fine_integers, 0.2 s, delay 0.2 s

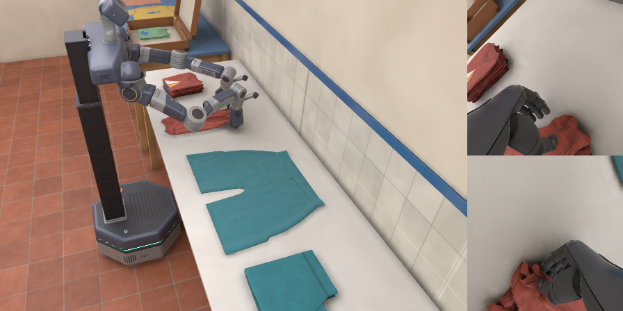R 599 -106 26, 0 74 -67, 0 -67 -74, 0, tips 16 42 122, 21 58 125, 4 57 124, -12 54 122, -27 55 110. L 599 37 41, 0 -19 -98, 0 -98 19, 36, tips 15 -21 124, 21 -72 125, 4 -72 125, -13 -72 122, -28 -74 109. Base. Camera -24 -1840 1226, 26 74 -62, 95 -33 1
59912,-10557,2564,-23016,-32,-33,41,1627,4203,12211,2130,5754,12469,401,5734,12431,-1240,5405,12200,-2729,5517,10959,59894,3741,4113,29512,-52,-20,3552,1483,-2148,12407,2070,-7194,12513,384,-7205,12502,-1289,-7202,12175,-2775,-7448,10922,0,0,0

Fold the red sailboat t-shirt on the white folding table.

59918,-10547,2564,-23021,-29,-33,0,1700,5137,11854,2074,4985,12179,415,5449,12316,-1235,5439,12182,-2721,5511,10959,59959,3236,2716,30272,-45,-46,3573,1464,-2128,12407,2065,-7135,12510,389,-7148,12498,-1286,-7208,12171,-2768,-7409,10921,15,-19,-1
